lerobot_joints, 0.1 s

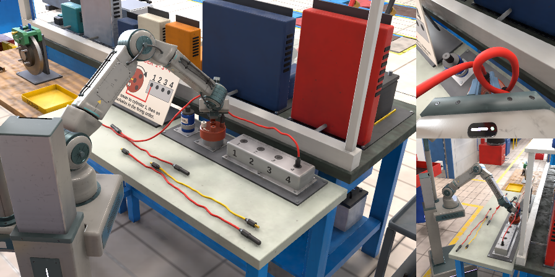R joints 32 47 -23 92 87 49 -116, 593 -405 125, 72 7 -69, 8 -100 -1, 17. Torso joints 533. Base. Camera -1117 -478 983, 87 5 -49, 6 -100 1
{"j1.pos": 32.5, "j2.pos": 46.9, "j3.pos": -23.2, "j4.pos": 92.0, "j5.pos": 87.4, "j6.pos": 49.3, "j7.pos": -115.6, "grip.pos": 16, "t1.pos": 533.1, "forward.pos": 0.0, "left.pos": 0.0, "turn_left.pos": 0.0}

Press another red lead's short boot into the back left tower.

{"j1.pos": 32.2, "j2.pos": 46.7, "j3.pos": -23.5, "j4.pos": 91.7, "j5.pos": 86.3, "j6.pos": 49.4, "j7.pos": -114.2, "grip.pos": 0, "t1.pos": 532.9, "forward.pos": -0.2, "left.pos": 0.0, "turn_left.pos": 0.0}
